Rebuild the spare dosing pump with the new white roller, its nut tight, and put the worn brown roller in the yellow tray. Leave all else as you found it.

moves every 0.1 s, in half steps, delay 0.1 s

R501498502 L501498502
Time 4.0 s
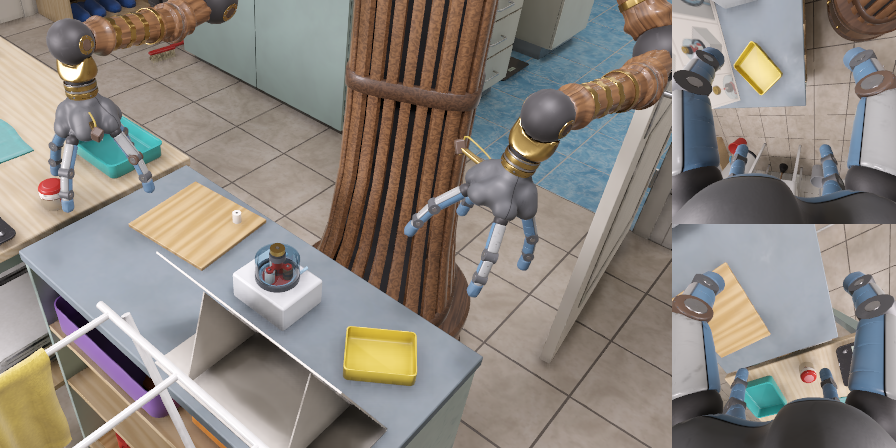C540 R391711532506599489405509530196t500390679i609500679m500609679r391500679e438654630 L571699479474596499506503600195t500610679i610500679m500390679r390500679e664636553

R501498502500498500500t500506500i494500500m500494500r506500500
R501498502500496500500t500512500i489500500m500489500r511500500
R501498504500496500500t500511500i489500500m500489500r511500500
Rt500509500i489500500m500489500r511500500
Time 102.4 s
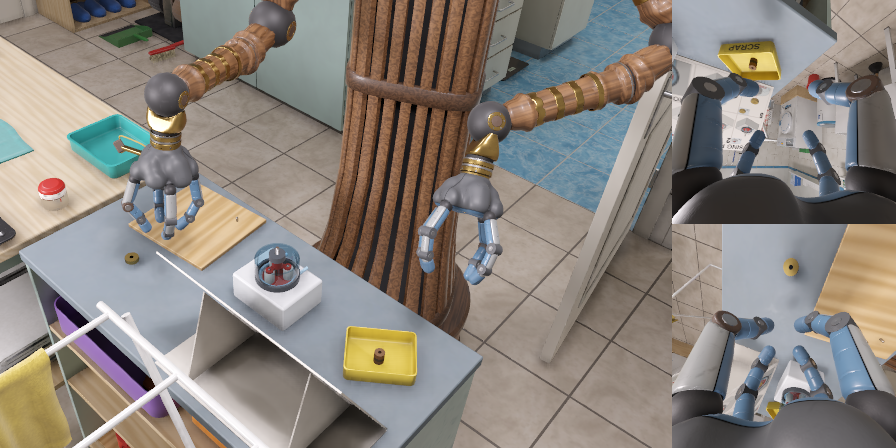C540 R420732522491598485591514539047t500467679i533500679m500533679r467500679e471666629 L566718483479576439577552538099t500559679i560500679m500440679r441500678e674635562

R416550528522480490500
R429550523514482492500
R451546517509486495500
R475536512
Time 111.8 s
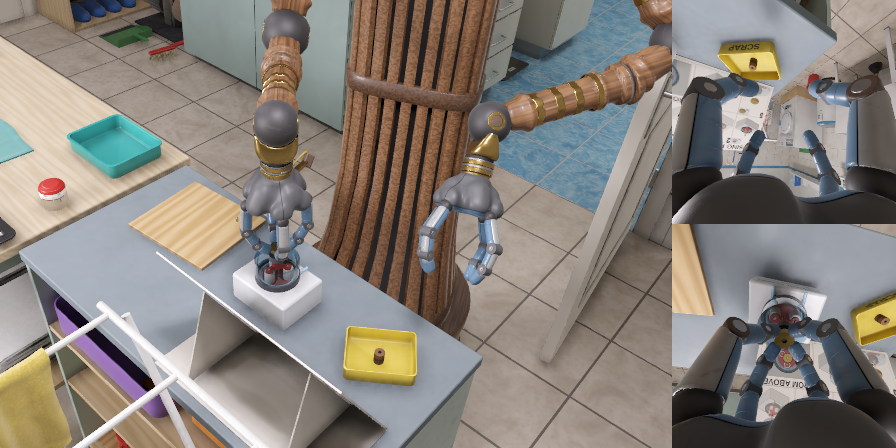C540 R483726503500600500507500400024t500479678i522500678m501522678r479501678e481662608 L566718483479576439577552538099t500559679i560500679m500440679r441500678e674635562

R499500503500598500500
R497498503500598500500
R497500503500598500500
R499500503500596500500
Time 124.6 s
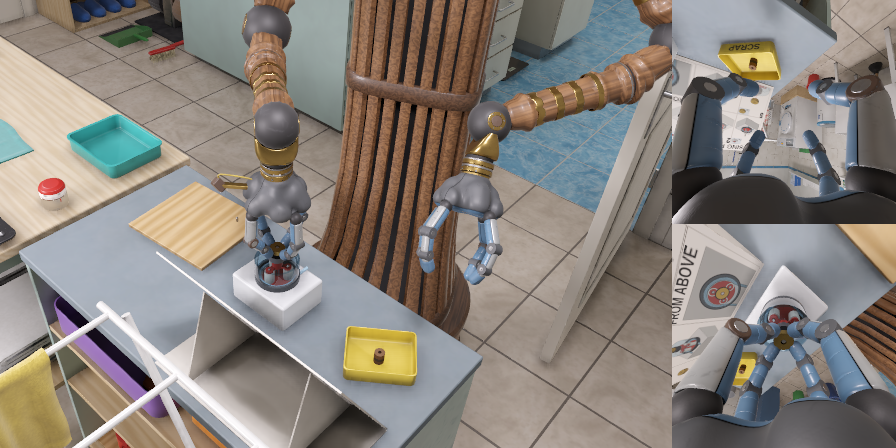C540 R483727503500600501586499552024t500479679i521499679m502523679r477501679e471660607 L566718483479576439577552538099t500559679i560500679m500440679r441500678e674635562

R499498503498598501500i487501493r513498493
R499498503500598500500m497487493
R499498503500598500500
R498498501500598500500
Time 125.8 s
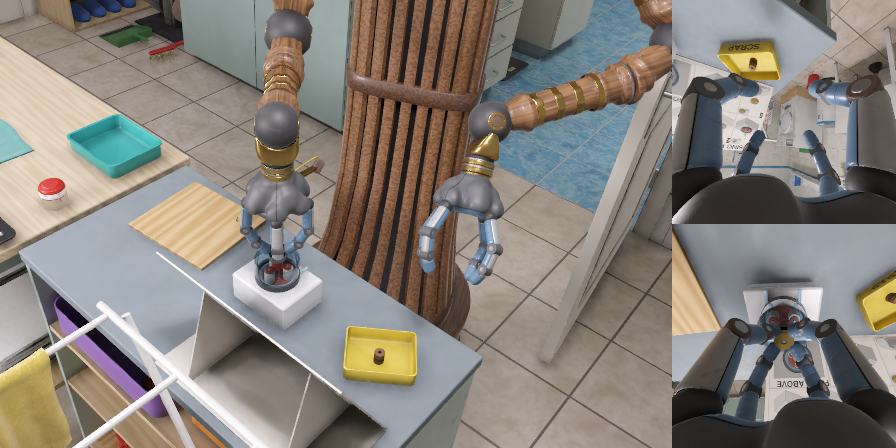C540 R483727503501600500485500401024t500479678i521500679m502523678r477501679e482662607 L566718483479576439577552538099t500559679i560500679m500440679r441500678e674635562

R496498501498598501500i487502493
R494498502498598501500
R495498504500598500500
R495498504500598500500
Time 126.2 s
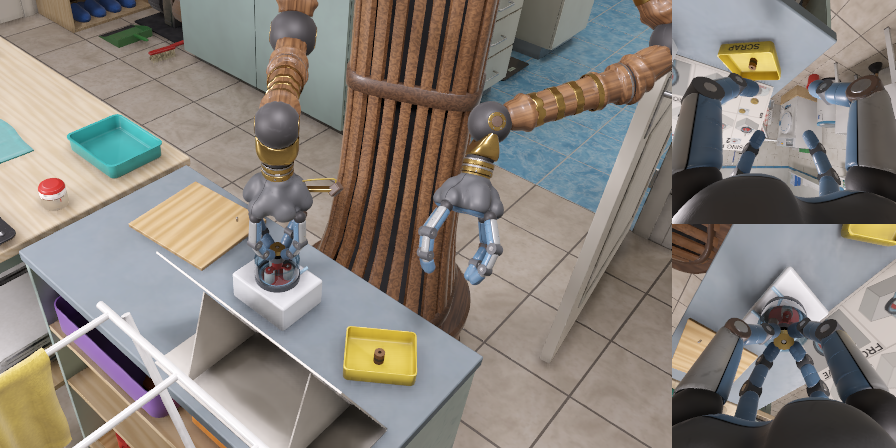C540 R483727503500600500421500438024t500479678i521500679m502523678r477501679e485662608 L566718483479576439577552538099t500559679i560500679m500440679r441500678e674635562

R495498504500598500500e502498495
R495498504500598500500
R495498504501596502500
R498498505501594502500
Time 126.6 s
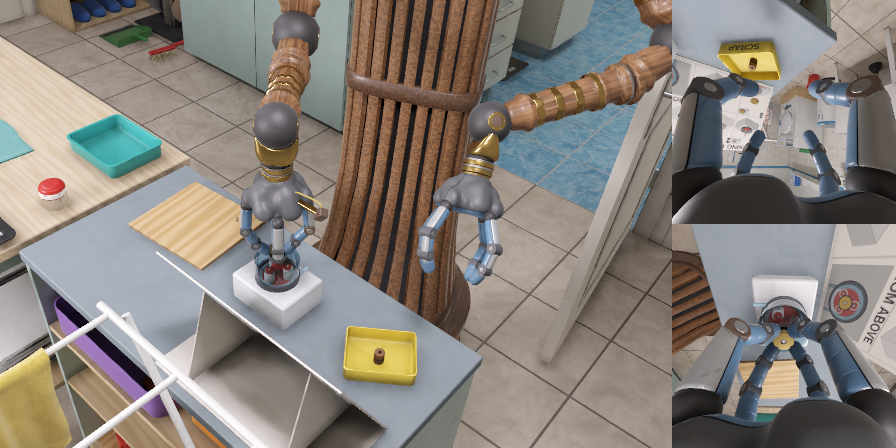C540 R483727503500600500400500509024t500479679i521500679m501522678r477500679e486662607 L566718483479576439577552538099t500559679i560500679m500440679r441500678e674635562

R498498505498594501500
R498498505498594501500t501510495m497489495r513499494
R498498505500594500500t500505497i494501497m499495497r507500497
R498498505500594500500t500499500i500500501m501500500r501500500
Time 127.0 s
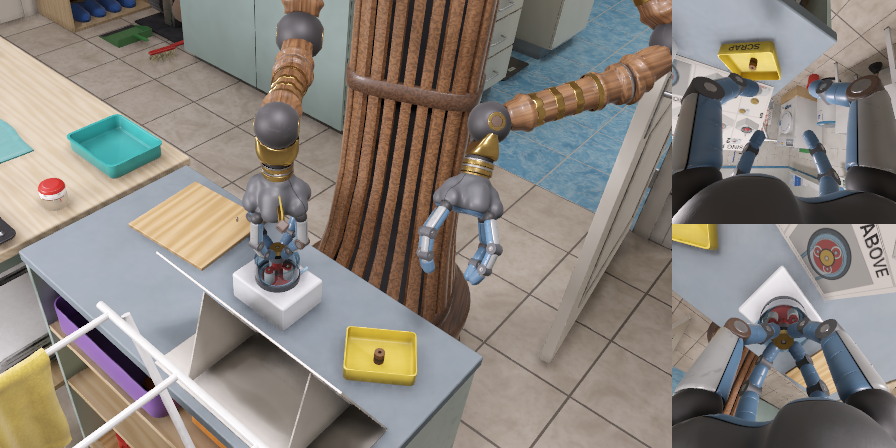C540 R483727503500600499425500566024t500479679i521500678m501522678r477500679e488663608 L566718483479576439577552538099t500559679i560500679m500440679r441500678e674635562

R498498505500580500500i501500500m500501500r499500500
R498500505500544500500t500499500i502500500m500502500r498499500
R499500503500514500500t500499500i502501499m499502500r498499499
Rt500498499i502501499m500503500r497500499
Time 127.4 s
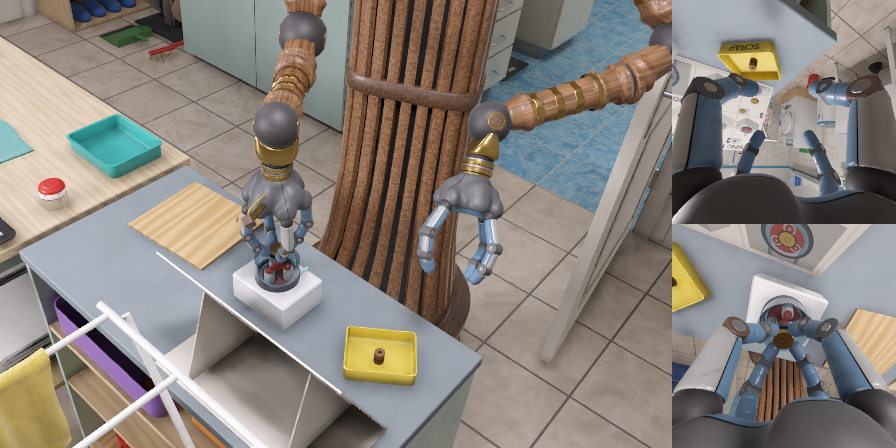C540 R483727503500600500464500593029t500476679i523499679m502524678r475500679e490663608 L566718483479576439577552538099t500559679i560500679m500440679r441500678e674635562

Rt500496500i504501500m500503500r497500500
R499498503500498500500i503500500r497500500
R499498503500470500500t500498500i503500500m499502500
R499498503500430500500i502500500
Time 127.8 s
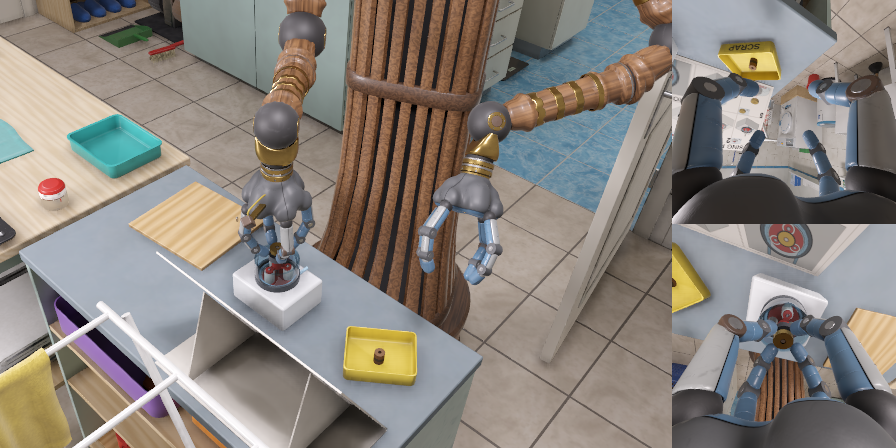C540 R483727503500600500455500589035t500472679i526500679m501527678r472500679e489663607 L566718483479576439577552538099t500559679i560500679m500440679r441500678e674635562

R499498503500406500500
R499498503500402500500
R499498503500402500500
R499498503500402500500t500499500
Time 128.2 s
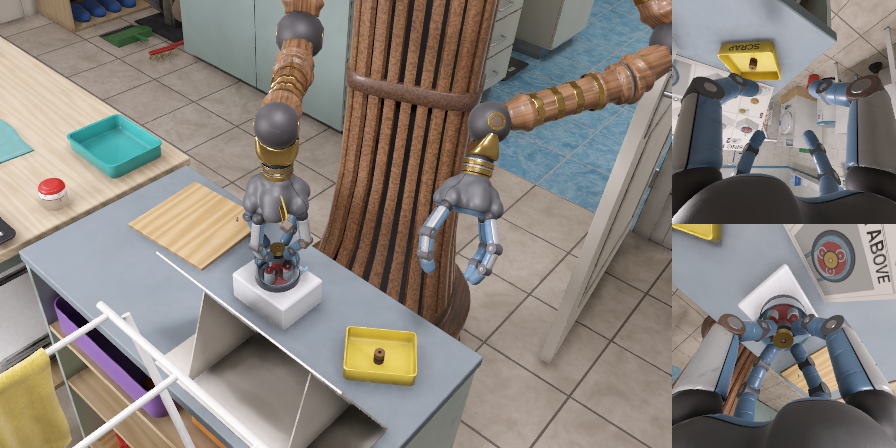C540 R483727503500600500407500536036t500472678i528500679m501528678r472500679e488663608 L566718483479576439577552538099t500559679i560500679m500440679r441500678e674635562

R499498503500404500500
R499500503499404498500e481498496
R499500503499402498500
R497498503500402500500
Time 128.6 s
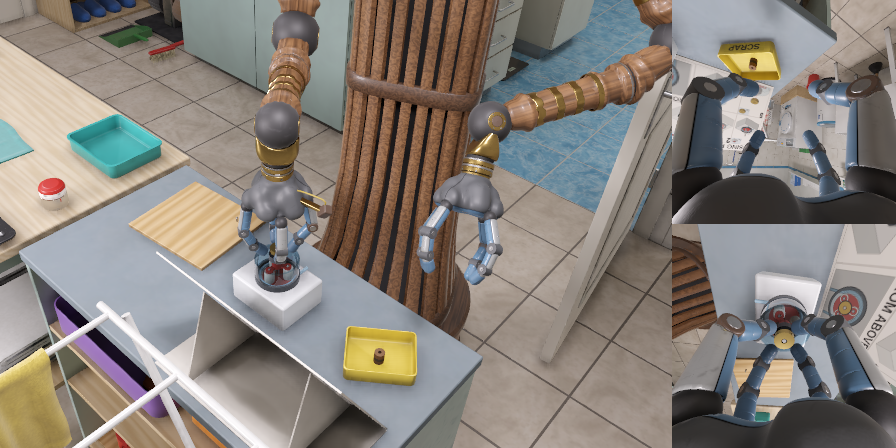C540 R483727503500600500407500462037t500472678i528500679m501528678r472500679e485663608 L566718483479576439577552538099t500559679i560500679m500440679r441500678e674635562

R499498503500404500500
R501498502500404500500
R499498503500402500500
R499498503500402500500
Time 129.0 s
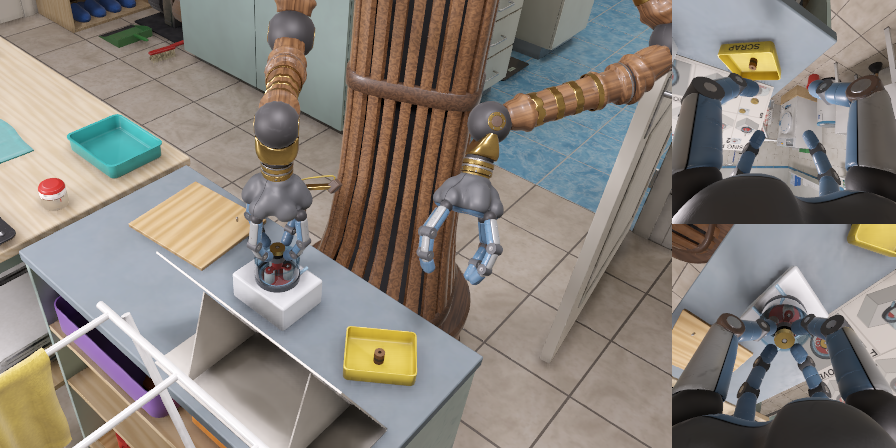C540 R483727503500600500458500409037t500472678i528500679m501528678r472500679e483662608 L566718483479576439577552538099t500559679i560500679m500440679r441500678e674635562

R499500503500404500500
R499500503500404500500
R499498503502404499500
R499498503502402499500
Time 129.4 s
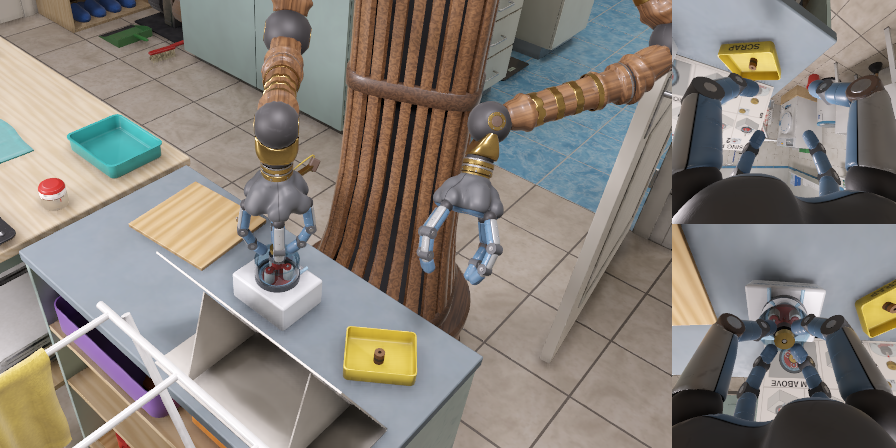C540 R483727503500600500531500405037t500472678i528500679m501528678r472500679e480662608 L566718483479576439577552538099t500559679i560500679m500440679r441500678e674635562

R499498503500402500500
R497498503500404500500
R499498503500404500500e476494494
R499500503500402500500
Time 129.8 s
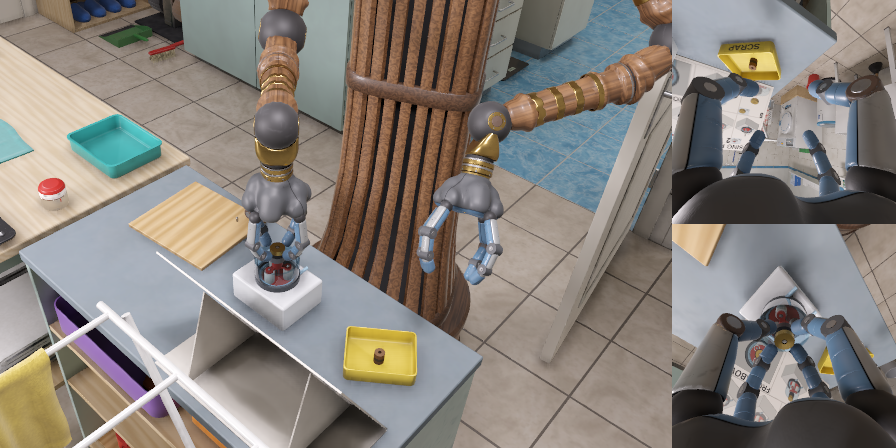C540 R483727503500600501583500444037t500472678i528500679m501528678r472500679e478662607 L566718483479576439577552538099t500559679i560500679m500440679r441500678e674635562

R497500503500402500500
R499498503499404498500
R499498503499404498500
R499498503500402500500
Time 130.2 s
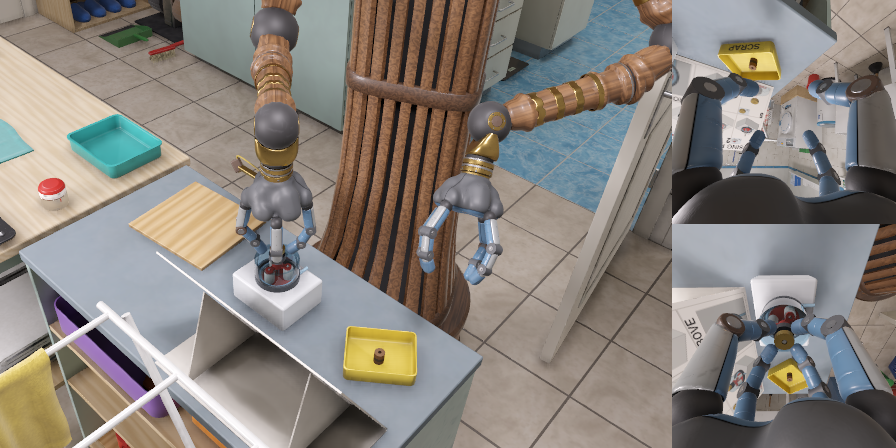C540 R483727503500600500597500525037t500472678i528500679m501528678r472500679e473661607 L566718483479576439577552538099t500559679i560500679m500440679r441500678e674635562

R499498503500402500500
R499498503500402500500
R499500503500400500500
R499498503500414500500t500504500i495500500m499496500r505500500
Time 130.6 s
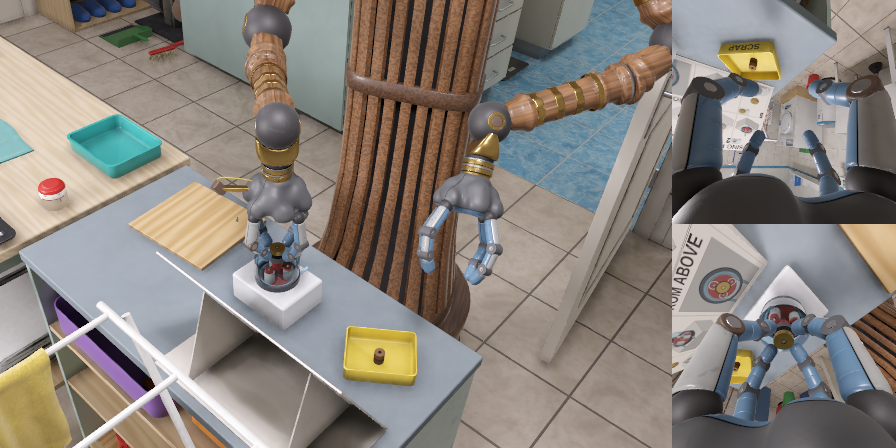C540 R483727503499600501560500580037t500472678i528500679m501528678r472500679e470660607 L566718483479576439577552538099t500559679i560500679m500440679r441500678e674635562

R499498503499442498500
R499498503499470498500t500504500i495500500m500496500
R499498503500494500500t500504500i495500500m500496500r505500500
R499498503500516500500t500504500i495500500m500496500r501500500
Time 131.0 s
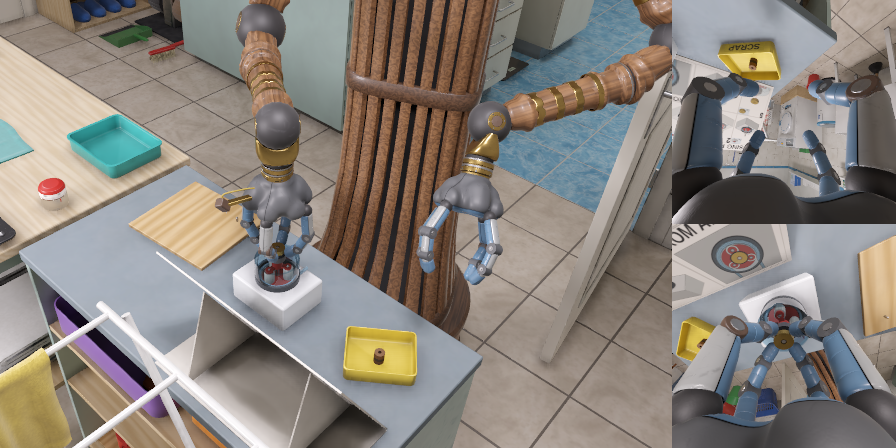C540 R483727503499600500527500596028t500476679i523500679m500524679r476500679e467659606 L566718483479576439577552538099t500559679i560500679m500440679r441500678e674635562

R499498503500538500500t500502500i499500500m500499500
R499500503500560500500t500502498i495500497m500495497r506499497
R499500503500580500500t500505496i490500494m500490494r512499494
R500500504500592500500t500508495i486501492m499486492r515499492
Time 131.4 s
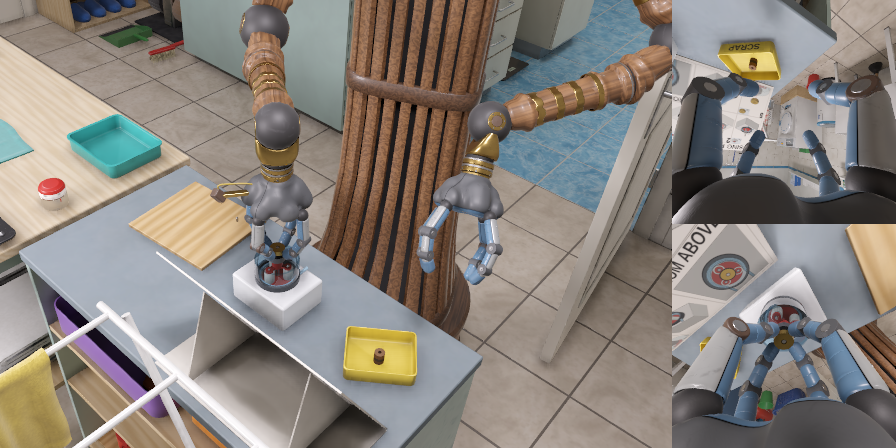C540 R483727503500600501565499576026t500477678i522499679m501523678r477500679e470660606 L566718483479576439577552538099t500559679i560500679m500440679r441500678e674635562

R499498503498598501500m499487494
R499498503498598501500m499488494
R499498503500598500500t500507497
R499498503500598500500
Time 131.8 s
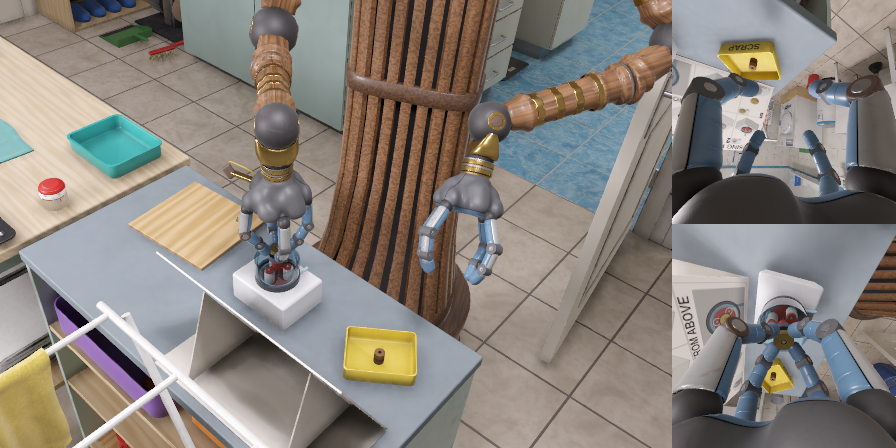C540 R483727503500600500599500511025t500478678i521500678m500522678r477500678e475661607 L566718483479576439577552538099t500559679i560500679m500440679r441500678e674635562

R498498501500598500500
R496498501500598500500
R497498503500598500500
R497498503500598500500
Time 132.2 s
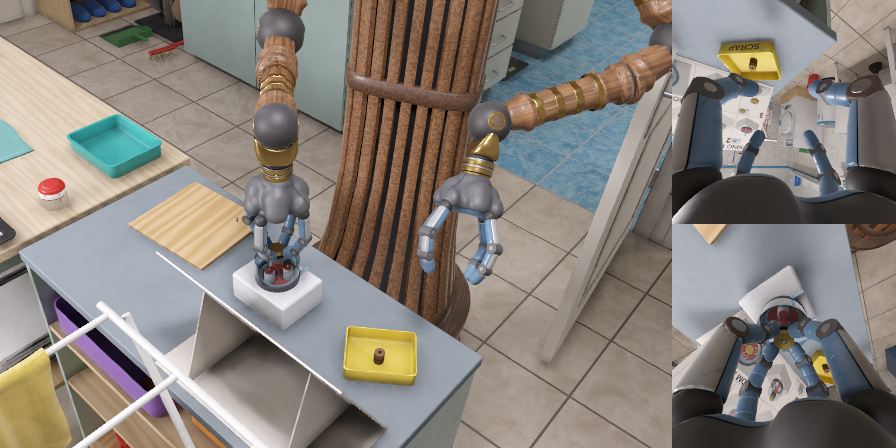C540 R483727503501600500580500439025t500478678i521500678m500522678r477500678e478662608 L566718483479576439577552538099t500559679i560500679m500440679r441500678e674635562

R496498501500596500500
R496498501500596500500
R497498503501598502500
R497498503501598502500e504498494
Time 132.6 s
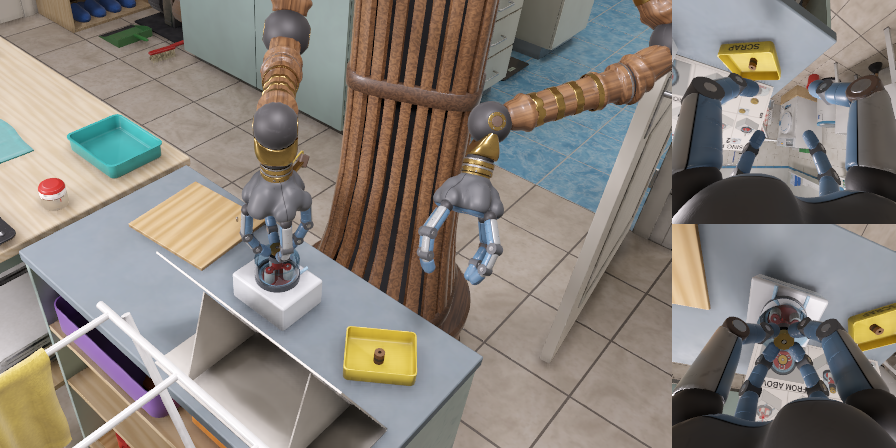C540 R483727503501600500526500403025t500478678i522500678m500522678r478500678e481662608 L566718483479576439577552538099t500559679i560500679m500440679r441500678e674635562

R497498503500598500500i487500493r512500494
R497498503498598501500
R497498503498598501500
R497498503500598500500
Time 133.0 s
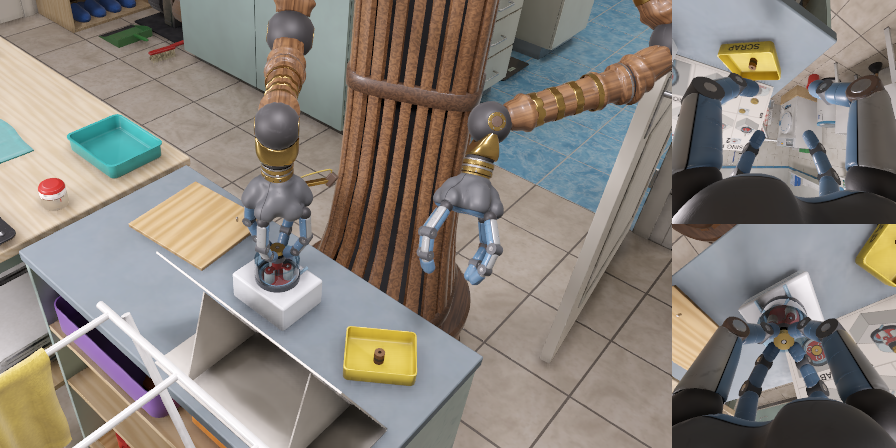C540 R483727503500600500445500417025t500478678i522500678m500522678r478500678e483662608 L566718483479576439577552538099t500559679i560500679m500440679r441500678e674635562

R497498503500598500500
R497498503500598500500
R497498503500598500500
R497498503500596500500
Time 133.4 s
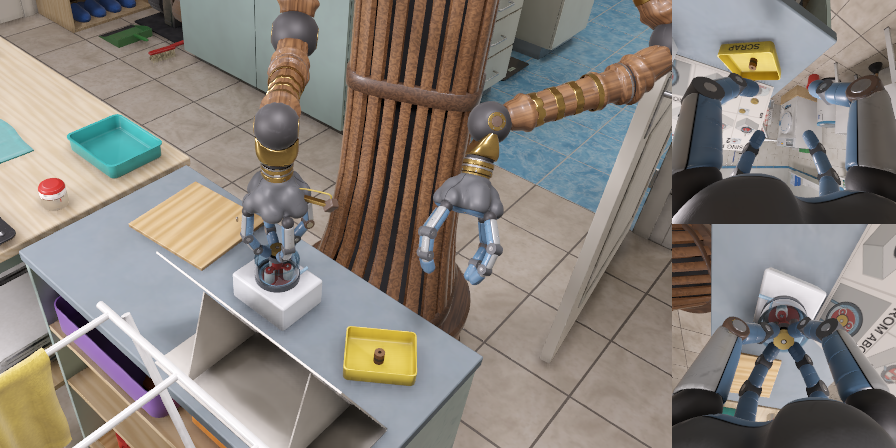C540 R483727503500600500405500469025t500478678i522500678m500522678r478500678e485663608 L566718483479576439577552538099t500559679i560500679m500440679r441500678e674635562

R497498503500594500500
R498498505498594501500
R498498505498594501500
R497498503500594500500i489501494m499491495r511501495
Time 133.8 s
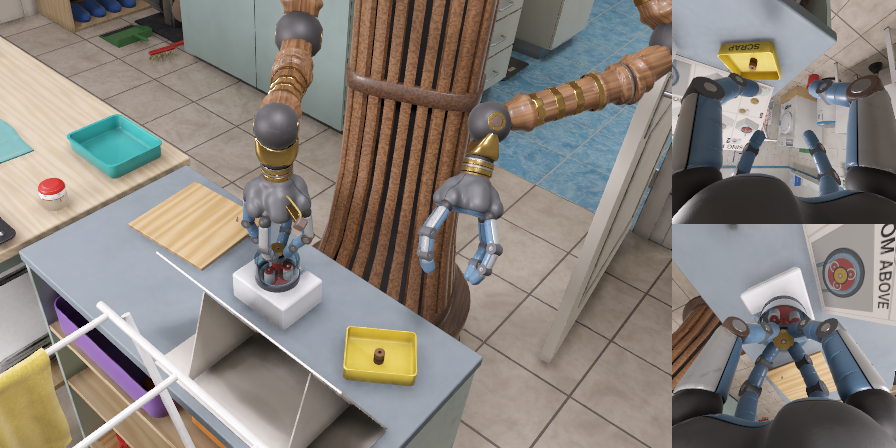C540 R483727503500600499412500548025t500477678i521499678m500522678r477499678e488663608 L566718483479576439577552538099t500559679i560500679m500440679r441500678e674635562

R499498503500594500500t500503499i495500498m500496498r504501498
R499498503500594500500t500499500i501500500m500501500r500501500
R500498504500572500500m500501500r499500500
R500498504501532502500t500498500i502500500m500502500r499500500
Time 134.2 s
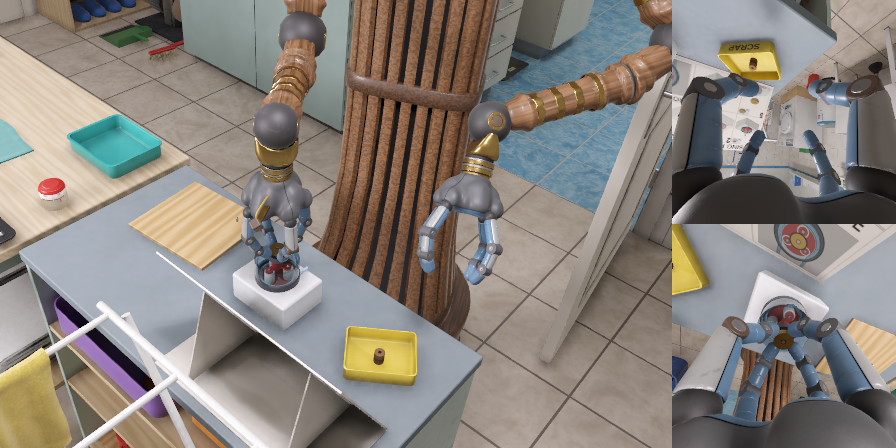C540 R483727503500600500460500592028t500476679i523499679m500523678r476500679e490663608 L566718483479576439577552538099t500559679i560500679m500440679r441500678e674635562

Rt500498500i502501500m500502500r498499500
R499498503500500500500t500498500i503501500m500503500r498500500
Rt500498499m500502500r498500499
R498498501500478500500i502500500
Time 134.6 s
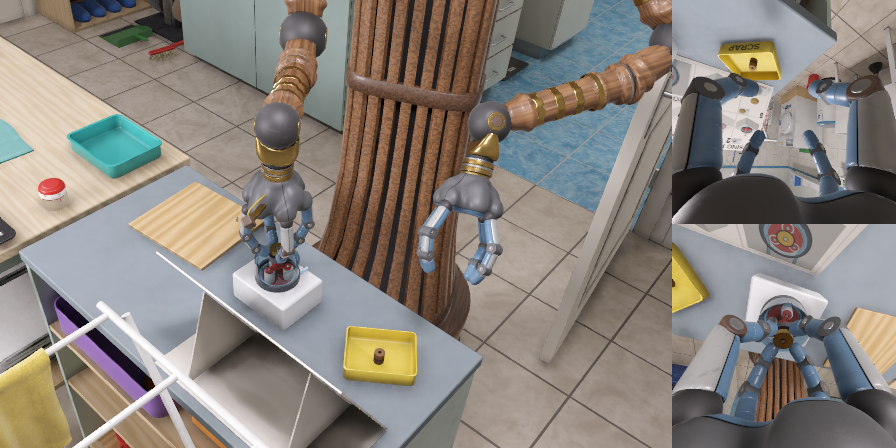C540 R483727503499600500464500593033t500473679i526500679m500526678r474500679e490663608 L566718483479576439577552538099t500559679i560500679m500440679r441500678e674635562

R499500503500438500500t500499500i502500500m500502500
R499500503500410500500r499500501
R499498503500402500500m500502501r499500501e481498496
R499498503499404498500
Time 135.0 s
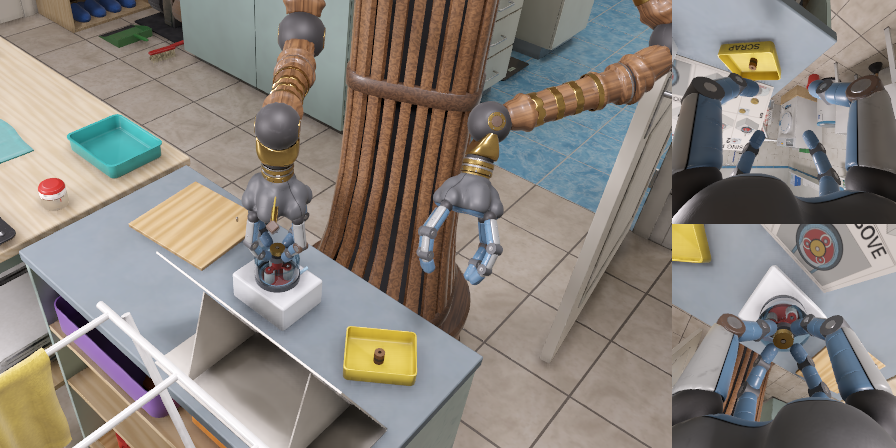C540 R483727503499600500417499556036t500472678i527500679m500527678r472500679e488663608 L566718483479576439577552538099t500559679i560500679m500440679r441500678e674635562

R497500503499404498500
R499498503500404500500
R499498503500404500500
R499498503500402500500
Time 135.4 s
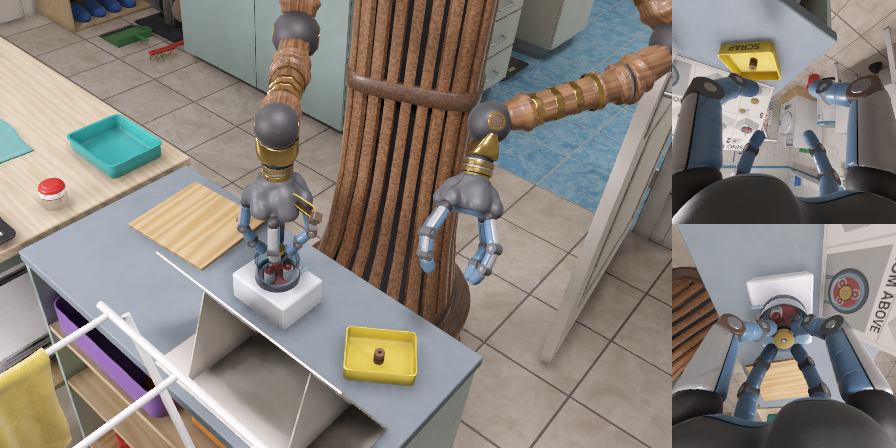C540 R483727503500600500401500485036t500472679i528500679m500528679r472500679e486663608 L566718483479576439577552538099t500559679i560500679m500440679r441500678e674635562

R499500503500402500500
R498498501500404500500
R498498501500404500500
R499498503502404499500
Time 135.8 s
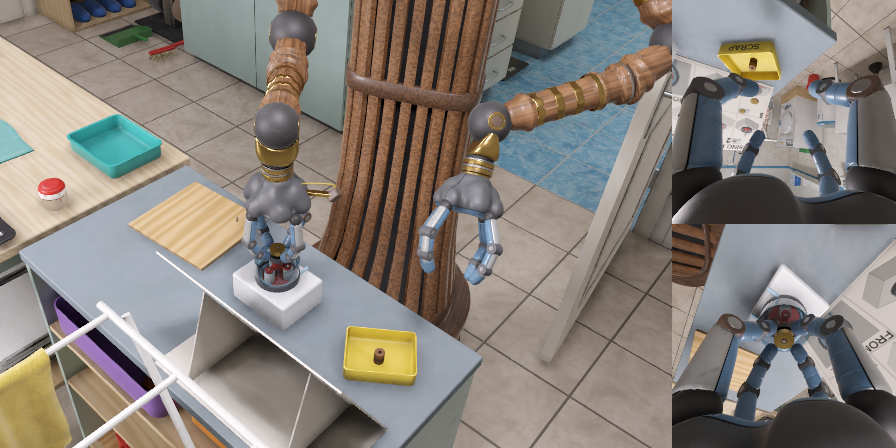C540 R483727503500600499438499422036t500472679i528500679m500528679r472500679e484663608 L566718483479576439577552538099t500559679i560500679m500440679r441500678e674635562

R499500503502404499500
R499500503500404500500
R500500504500404500500
R500498504500402500500
